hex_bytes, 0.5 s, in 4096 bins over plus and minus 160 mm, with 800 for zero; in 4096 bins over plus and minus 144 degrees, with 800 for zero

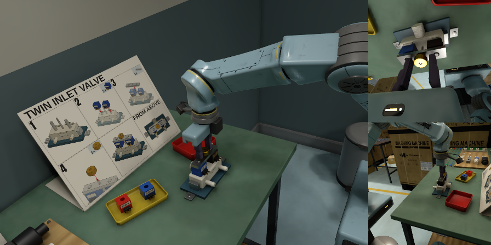R 10 501 662, 0 100 1, 58 0 82, 34. Base. Camera 603, -6 53 84, 99 11 0

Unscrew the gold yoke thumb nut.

7E87D07FC80180086ACAB800800800
